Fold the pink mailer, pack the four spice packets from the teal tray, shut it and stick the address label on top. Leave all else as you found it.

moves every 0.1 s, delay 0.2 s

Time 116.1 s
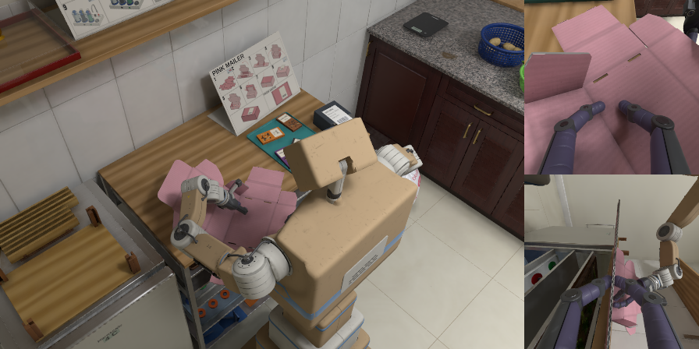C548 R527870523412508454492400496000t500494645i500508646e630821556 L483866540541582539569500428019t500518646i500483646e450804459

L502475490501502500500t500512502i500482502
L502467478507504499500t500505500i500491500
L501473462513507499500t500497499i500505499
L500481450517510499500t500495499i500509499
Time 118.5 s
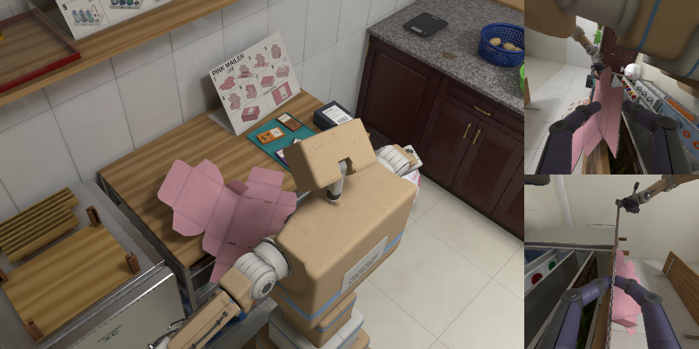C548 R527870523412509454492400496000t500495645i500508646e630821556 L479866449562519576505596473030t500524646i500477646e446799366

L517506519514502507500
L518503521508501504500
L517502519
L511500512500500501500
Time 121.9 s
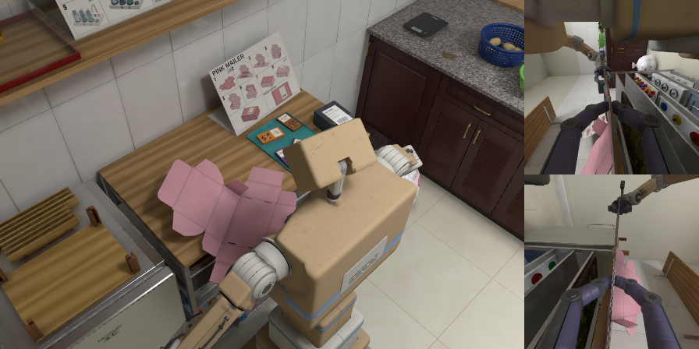C548 R527870523412509454492400496000t500495645i500508646e630821556 L488870460562510578494600492000t500505645i500491646e450813371

R501497499 L501487499
R501497499 L500486500
R499497498500501500500 L494490501
R497498496500502500500 L486495503
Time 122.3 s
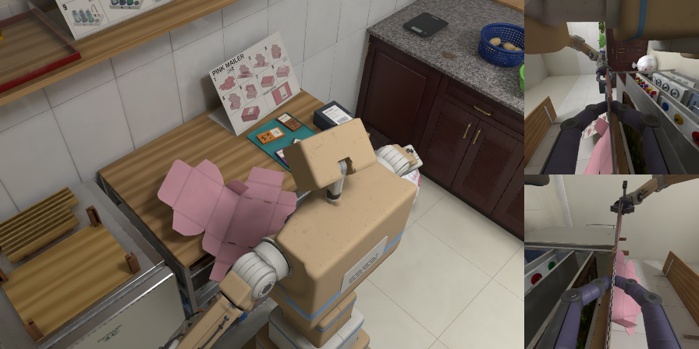C548 R527869523412509454492400496000t500494645i500508646e631821556 L488866460562510577494599492000t500505645i500491646e449810370

R495499494500503500500 L479498505
R494499492500504500500 L473498506
R492499489500504500500 L468499508500499500500
R491499488500505500500 L467499510
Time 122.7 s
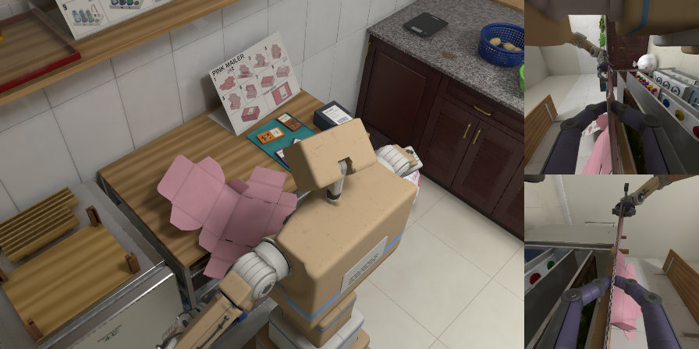C548 R524869520410509458492400497000t500494645i500508646e630822554 L477865462562510577494599492000t500505645i500491646e447809371

R490499487500505500500 L465499511
R490499486500505500500 L465498512
R489499485500505500500 L465499513
R489499485500505500500 L467500512
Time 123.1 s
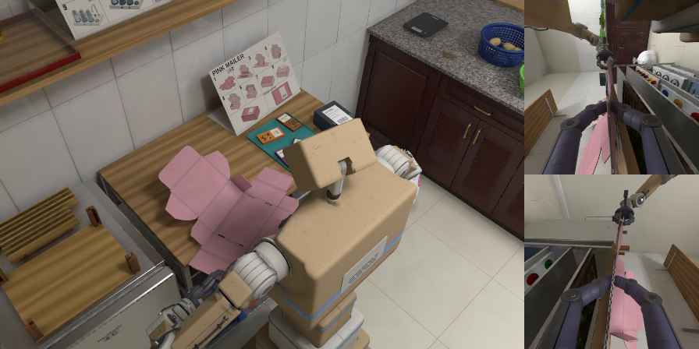C548 R520869516407508464492400497000t500495645i500508646e629827550 L464865466562510578494600492000t500505645i500491646e444811377

R489499486501504500500e492509492 L471501512
R490499487501504500500 L474501511500499501500
R491499489500503500500 L478503510
R493501490500503500500 L483505508
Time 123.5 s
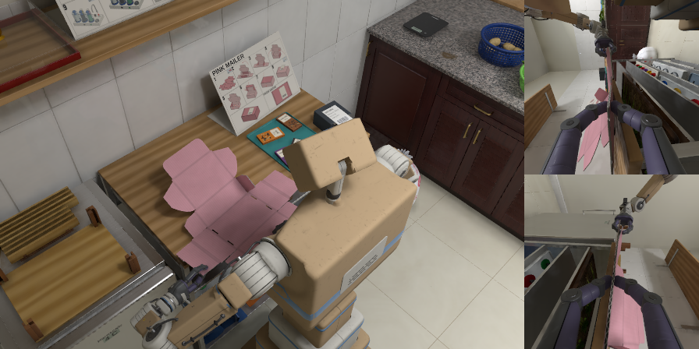C548 R514869510405509471492400497000t500494645i500508646e627831546 L450866472562510578494599492000t500505645i500491646e440812387

R496502494 L490507505
R500502498 L498508502
L501506500
L502501500
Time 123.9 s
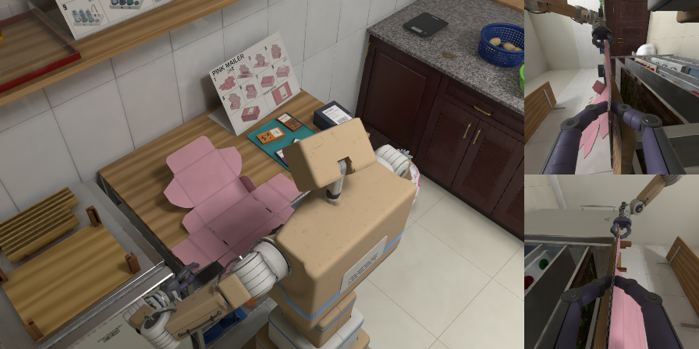C548 R512870508404509473492400497000t500495645i500508646e625834543 L446870474562510578494599492000t500505645i500491646e438813394

R501499500
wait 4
R502499500 L502498501
hold
R501499500
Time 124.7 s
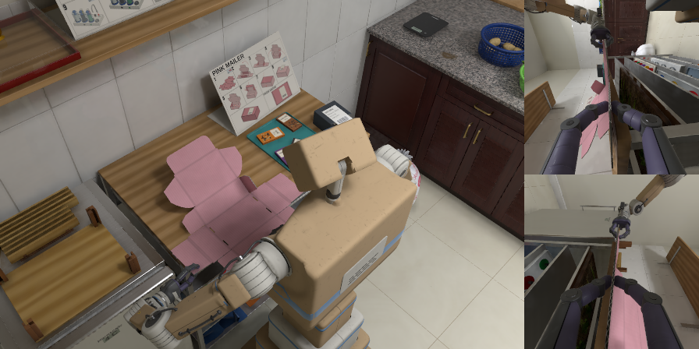C548 R512870508404509473492400497000t500495645i500508646e625834543 L446870474561510578494599492000t500505645i500491646e438814394

Lt500488494i500520490
hold
L501499500t500491496i500515493
L501500500t500497499i500505498
L501501500t500501500i500499500
L502502500t500503500i500497500
L502502500t500505500i500495500
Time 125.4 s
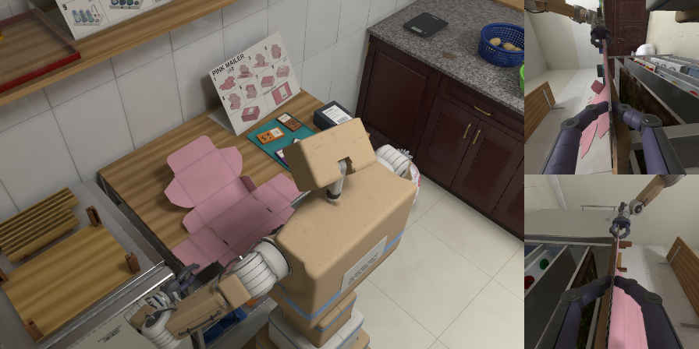C548 R512870508404509473492400497000t500495645i500508646e625833543 L446870474561510578494599492000t500506646i500490646e439814395

Lt500512500i500490500
L499499498i500492500
L493498490i500497500
L486498481t500502500
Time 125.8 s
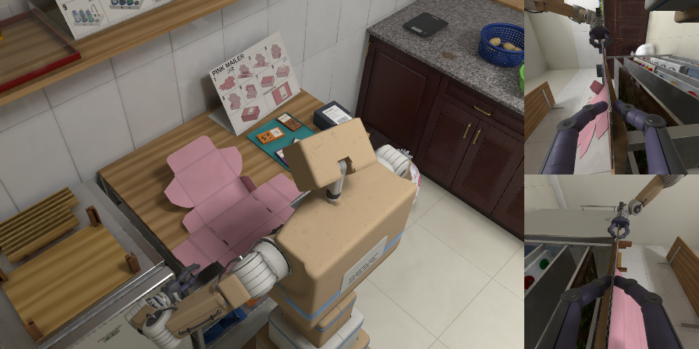C548 R512870508404509473492400497000t500495645i500508646e625834543 L447871474561510578494599492018t500517646i500482646e439815395

L482498476
L482495477
L488480484
L495463493498499499500
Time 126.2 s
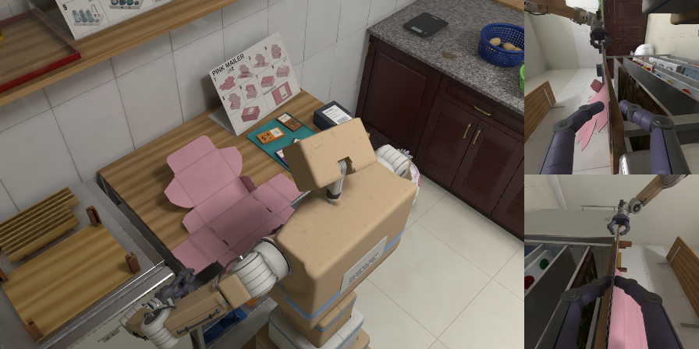C548 R512870508404509473492400497000t500495645i500508646e625834543 L440871466561510578494599492020t500519646i500482646e437812395

L504458506492496496500
L510461518485493494500e508482461
L516473528480490492500e509488470
L519481534476488491500
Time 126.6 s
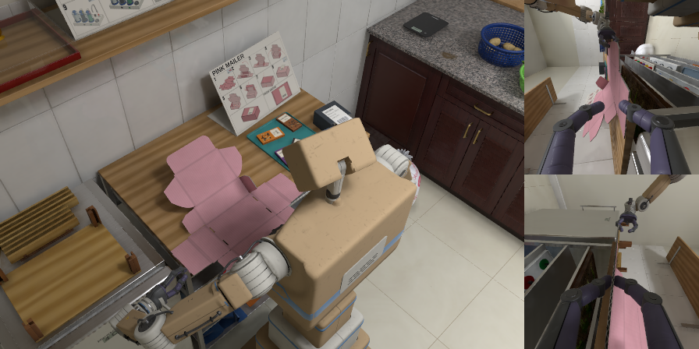C548 R512870508404509473492400497000t500495645i500508646e625834543 L439858465559515580498599484020t500519646i500482646e438804381

L521485537475487490500
L521487538474486490500
L522490540474486490500
L523493541475487490500
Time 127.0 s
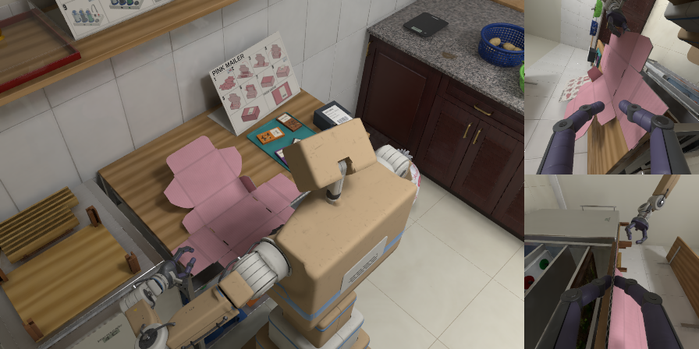C548 R512870508404509473492400497000t500495645i500508646e625834543 L446851480549535580516587452020t500519646i500482646e439802378

L525499543475487490500
L525504544475487491500
L526506545475488491500
L526506545475488491500
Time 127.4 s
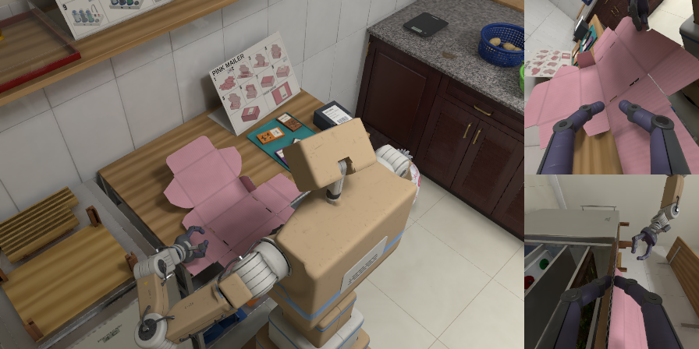C548 R512870508404509473492400497000t500495645i500508646e625834543 L457851499540559570541557428020t500519646i500482646e435809396

L526508545475488491500
L527511544474487491500e507488582
L526517541474487491500e514481578
L523521536476488492500e522482570
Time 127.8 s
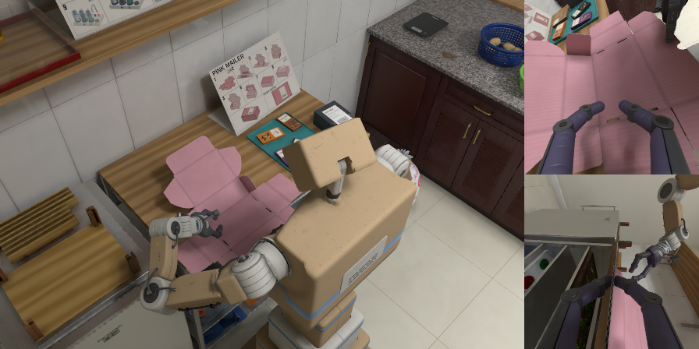C548 R512870508404509473492400498000t500495645i500508646e625834543 L467856518540576552559522422020t500519646i500482646e435809429

L515517522485492495500
L507511507
L501508499
L500508497
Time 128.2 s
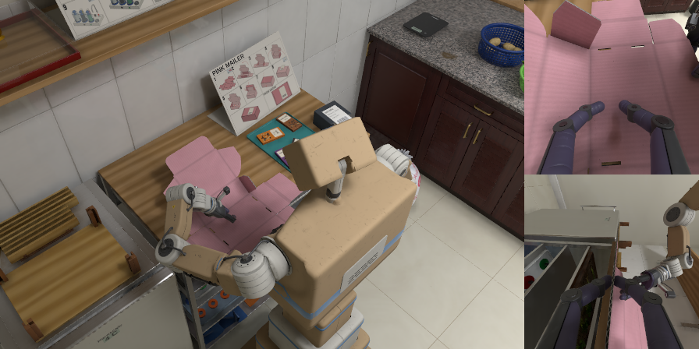C548 R512870508404509473492400498000t500495645i500508646e625833543 L473863528541583538568500427020t500519646i500482646e442805448

L500507498
L500506499
L500506499
L500506499
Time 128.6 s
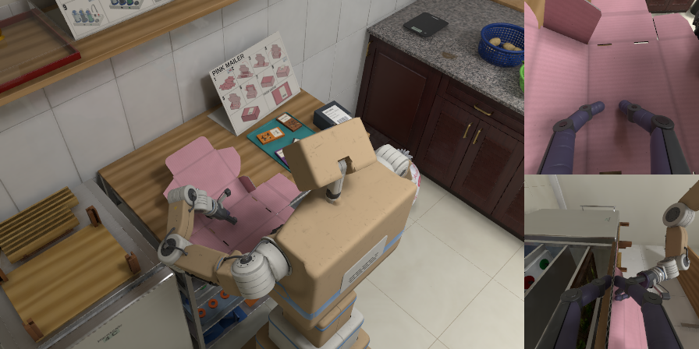C548 R512870508404509473492400498000t500495645i500508646e625833543 L473866528541583538569500427020t500519646i500482646e442806448

L500507499
Lt500497500i500505499
Lt500493498i500510497
Lt500490497i500514495
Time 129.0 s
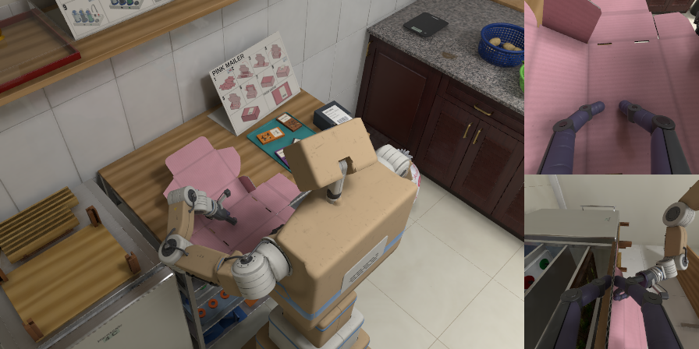C548 R512870508404509473492400497000t500495645i500508646e625833543 L473866528541582539569500427020t500519645i500482646e443806448

Rt500510496i500485493 Lt500492498i500510497
Rt500503499i500495498 Lt500502502i500491503
Rt500499500i500501500
Rt500497500i500503500 Lt500503503
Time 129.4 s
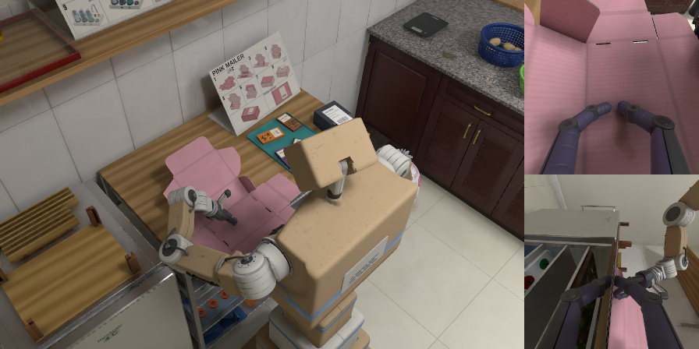C548 R513870508404509473492400498000t500494646i500509646e625834543 L474867527542582538568499427005t500516644i500494642e443806448

Rt500495500i500505500
Rt500483500i500515500 L500499499500500500500
Rt500485500i500512500 Li500497501
Rt500490500i500508500 Li500499501
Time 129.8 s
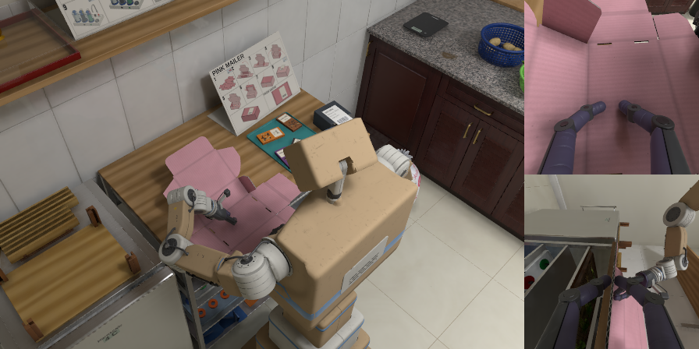C548 R512870508404509473492400498012t500486646i500515646e625834543 L473866528542582538568499427019t500518646i500483646e443806449

hold
hold
R500499498 L500505497501500501500
R499498498 L499509496501500502500t500501500i500501500
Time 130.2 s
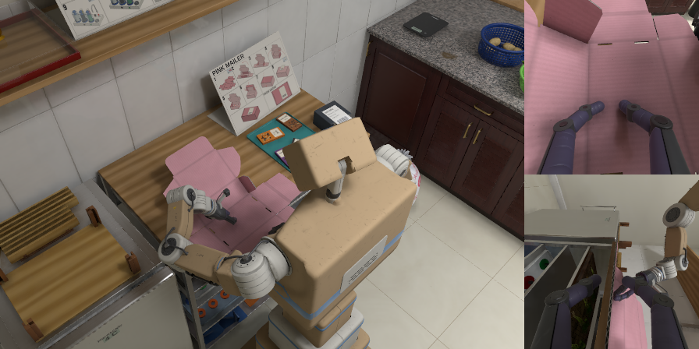C548 R512870508404509473492400497030t500476646i500523646e625833543 L473866528542582538568499427021t500519647i500481647e443806448

L499510496
hold
hold
R499499498
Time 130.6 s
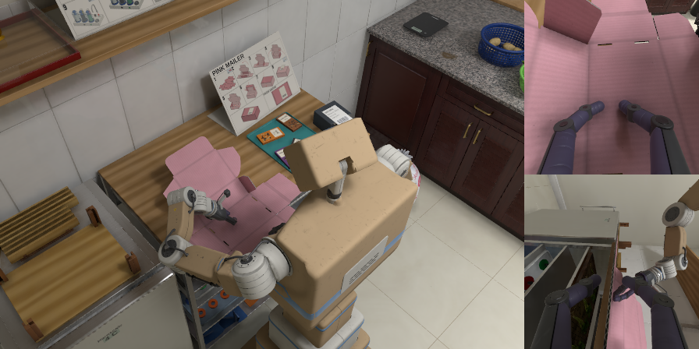C548 R512870507404509473492400497030t500476646i500523646e625834543 L473866528541582539569500427020t500519646i500482647e442807448

R495499494500500498500
R490498489501499497500
R487497487501499496500 Lt500500501
R487497486501499496500
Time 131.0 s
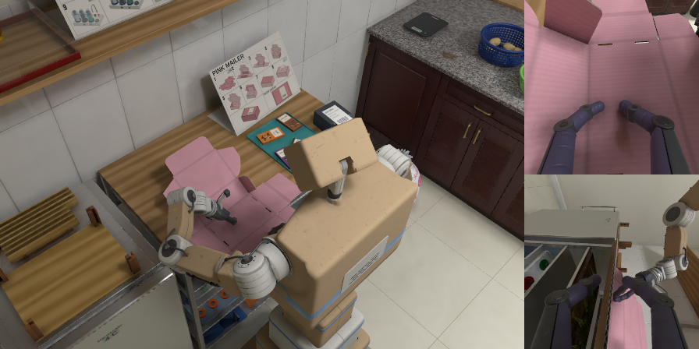C548 R510870506404511473490401497030t500476646i500523646e624835542 L473866528542582539569500427020t500519646i500482647e442807448

R487498487501499496500
R488497488502499496500
R492489491502499496500
R497480496501498496500 Lt500499501
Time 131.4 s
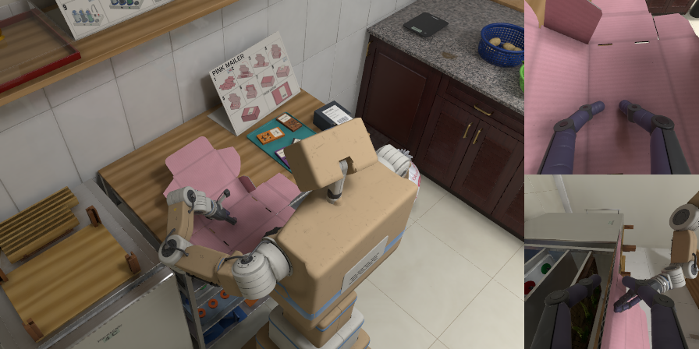C548 R506869501405516472485401496030t500476646i500523646e619837541 L473866528542582539569500427020t500519646i500482647e442807448

R498476500501498496500
R497477501501498496500
R495477503502499496500 Li500501499
R493476505502499495500t500504499
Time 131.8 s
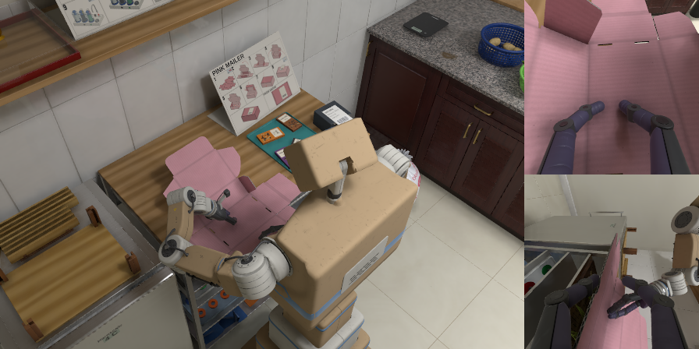C548 R504862500407522470479402493033t500474647i500523646e618835545 L473866528542582539568500427020t500519646i500482647e442806448

R490477508502498495500t500507498
R488480509502498496500t500509498 Li500499500
R492487507501499498500 Li500499501
Rt500510498
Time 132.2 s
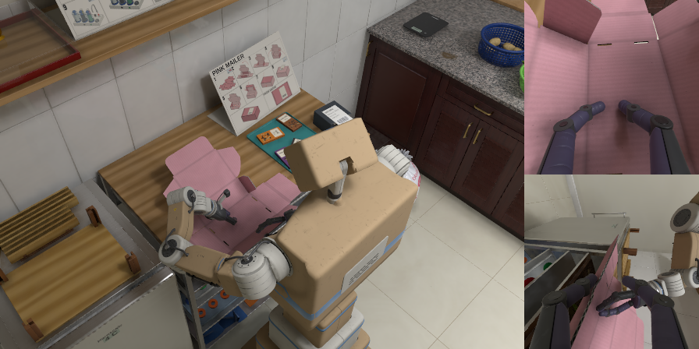C548 R500854503410530469472405490035t500472647i500523646e614832551 L473866528542582539568499427019t500518646i500483646e443806448

R499497500500500500500t500510498
Rt500510497
hold
hold
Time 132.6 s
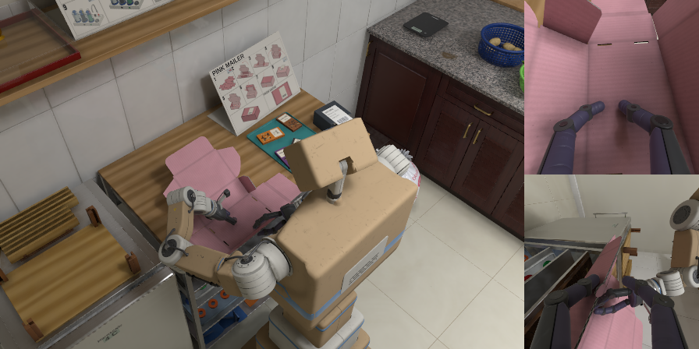C548 R500852503410531468471405490032t500475647i500523646e613831552 L473866528542582539569500427019t500518646i500482646e443806448

Rt500507498 Lt500501500
hold
R496496503501499499500
R489492508501498497500
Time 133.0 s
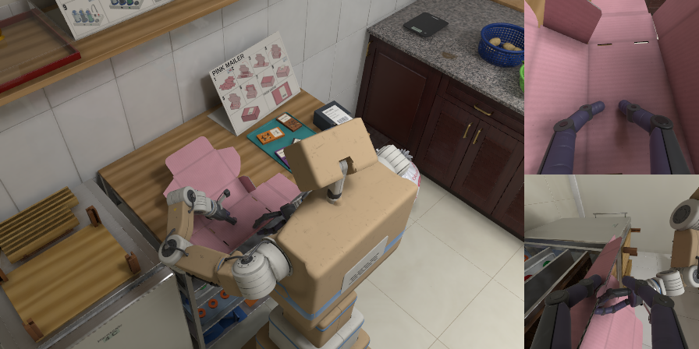C548 R500852504410531468471405490029t500477646i500523646e613831552 L473866528542582539569500427019t500519646i500483646e442807448

R483490513502498494500 Lt500500501
R481491516503498493500t500505499 Li500498501
R480494516504497491500e466479524
R479498517505497490500t500503499
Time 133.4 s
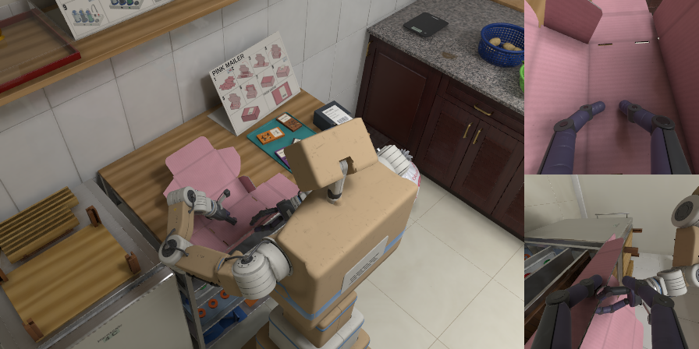C548 R494850508414537467465407487028t500479645i500523646e605827559 L473866528542582539569500427019t500519646i500483646e442807448

R481501516505497490500 Lt500500501
R484503514504497491500t500501500
R489504510503498493500t500499500 Li500498501
Rt500498501
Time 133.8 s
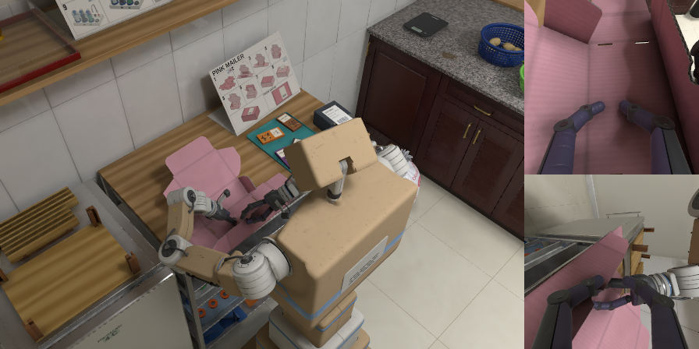C548 R487850514421550465454413480025t500481645i500523646e591819566 L473866528542582539569500427019t500519646i500483646e442807448

R503500497500501501500t500497501
R512496490498502506500t500496501
R519496484496503510500t500496501 Li500497501
R521498482496504511500t500495502
